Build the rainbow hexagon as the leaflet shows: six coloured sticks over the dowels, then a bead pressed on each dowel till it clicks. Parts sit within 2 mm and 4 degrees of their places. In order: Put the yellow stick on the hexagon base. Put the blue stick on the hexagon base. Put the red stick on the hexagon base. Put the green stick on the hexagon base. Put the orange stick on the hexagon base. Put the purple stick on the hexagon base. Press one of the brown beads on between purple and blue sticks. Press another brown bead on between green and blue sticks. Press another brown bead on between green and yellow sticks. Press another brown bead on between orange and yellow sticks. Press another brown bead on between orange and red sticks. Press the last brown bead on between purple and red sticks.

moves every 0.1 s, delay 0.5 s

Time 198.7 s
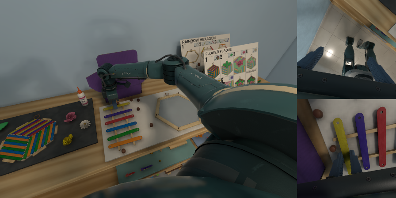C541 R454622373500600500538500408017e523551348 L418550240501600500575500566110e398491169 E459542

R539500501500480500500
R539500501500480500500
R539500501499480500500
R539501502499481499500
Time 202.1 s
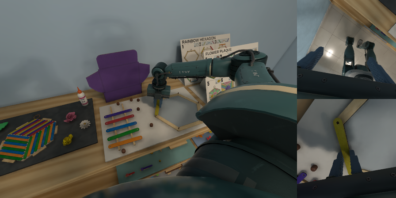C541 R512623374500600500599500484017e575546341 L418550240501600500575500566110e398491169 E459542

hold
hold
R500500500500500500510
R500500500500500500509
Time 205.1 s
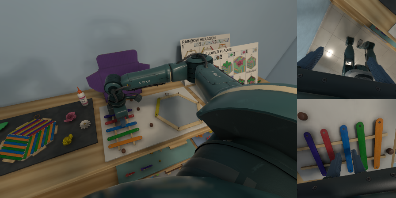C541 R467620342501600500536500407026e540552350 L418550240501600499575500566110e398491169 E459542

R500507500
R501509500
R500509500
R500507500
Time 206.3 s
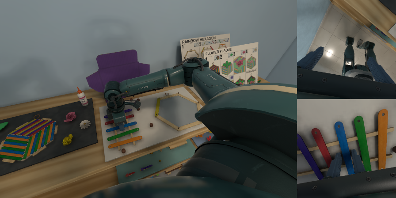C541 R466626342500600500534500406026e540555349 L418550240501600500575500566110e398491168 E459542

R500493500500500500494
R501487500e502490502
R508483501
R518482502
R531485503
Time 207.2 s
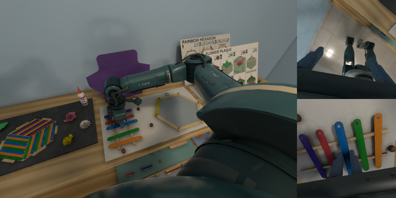C541 R470619342499600500534500406017e544551350 L418550240501600499575500566110e398491169 E459542

R552501505
R552501505
R551500504
R551500504
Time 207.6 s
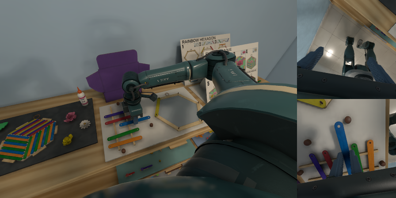C541 R488617344499600500534500406017e563547346 L418550240501600500575500566110e398491168 E459542

R552500505
R552500505500500500500
R551500504
R549502504
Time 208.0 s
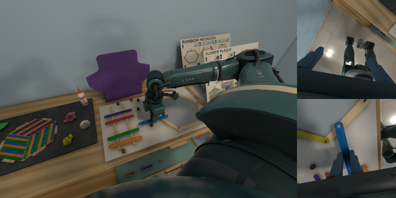C541 R510617346500600500535500406017e582544337 L418550240501600500575500566110e398491168 E459542

R546505504
R537508504e515493477
R525510503500499500500e510497485
R512507502
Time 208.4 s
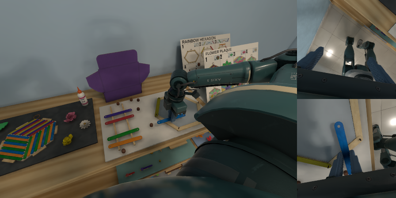C541 R531617348500600500535500406017e598538323 L418550240501600500575500566110e398491168 E459542

hold
R501500500
hold
hold
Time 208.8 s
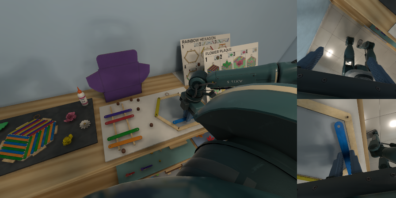C541 R547620349500600500535500407017e605534313 L418550240501600500575500566110e398491169 E459542

hold
R500500499
R501501497
R502502495
R502502494
R502502494
R502502494
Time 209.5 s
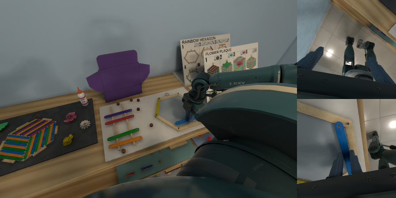C541 R548621350500600500536500407017e606534312 L418550240501600499575500566110e398491169 E459542

R502502495
R502501495
R502501496
R501503498
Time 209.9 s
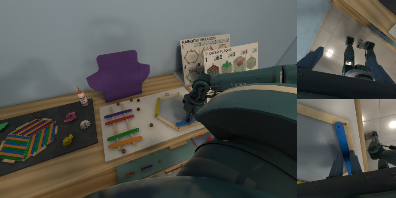C541 R549621348500600500536500407017e606534311 L418550240501600500575500566110e398491169 E459542

R500505500
R500505500
R500505500
R500506500
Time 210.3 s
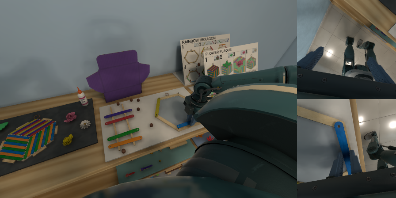C541 R550622345500600500536500407017e607533310 L418550240501600499575500566110e398491169 E459542

R500507500
R500505500
hold
R500500500
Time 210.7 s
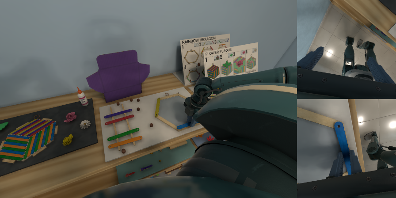C541 R550624345500600500536500407017e606533310 L418550240501600499575500566110e398491168 E459542

hold
R500500500500500500510
R500500500500500500509
hold
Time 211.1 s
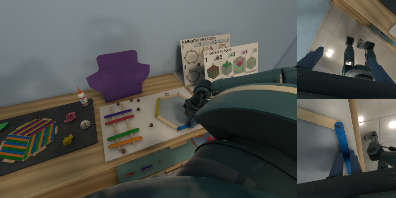C541 R550626345500600500536500407017e606533311 L418550240501600499575500566110e398491169 E459542

hold
hold
R500496500
R500490500
R494484501
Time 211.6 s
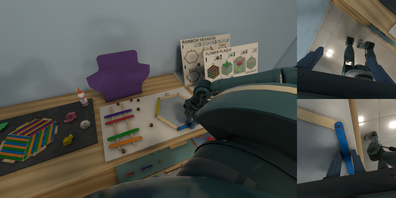C541 R550626345500600500536500407026e606533311 L418550240501600499575500566110e398491169 E459542

R486482501
R472484503
R460489504
R450494505
R446498505
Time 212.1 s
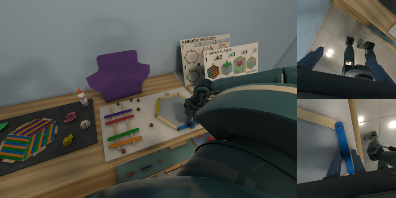C541 R550624345500600500536500407026e606533311 L418550240501600499575500566110e398491168 E459542

R445500505
R444500505
R444500506500499500500
R445500506
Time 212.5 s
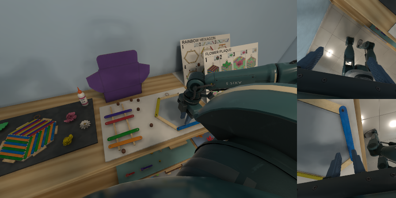C541 R537617346500600500536500407026e600537321 L418550240501600500575500566110e398491169 E459542

R445500505e449508528
R444499505e447507524
R444499506e448508519
R445500505e448509514
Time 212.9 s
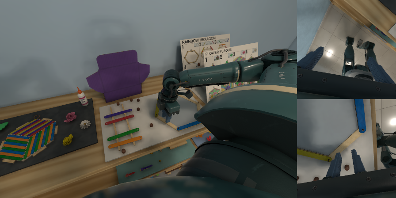C541 R514617348500600500536499407026e583544337 L418550240501600500575500566110e398491169 E459542

R446502505e446505511
R448503505e448505507
R456507504501499500500e458508502
R467512503e468510499
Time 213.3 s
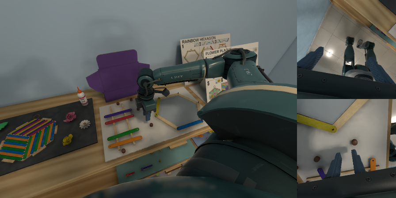C541 R491616351500600499536499407026e561547347 L418550240501600499575500566110e398491168 E459542

R482512502e481505499
R493507501e492502500
hold
hold
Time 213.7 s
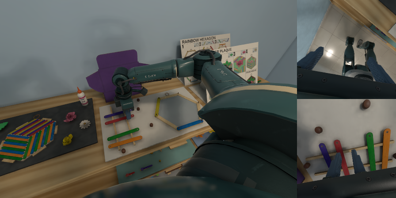C541 R468617352500600499536499407026e540550350 L418550240501600499575500566110e398491168 E459542

hold
hold
R501504500
R501508500
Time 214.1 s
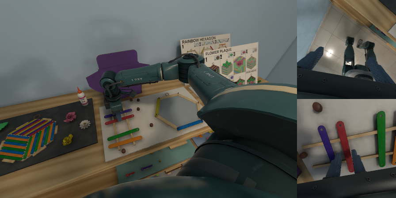C541 R462621353501600500537500407026e535551350 L418550240501600499575500566110e398491168 E459542

R501510500
R500509500
R500506500
R500503500
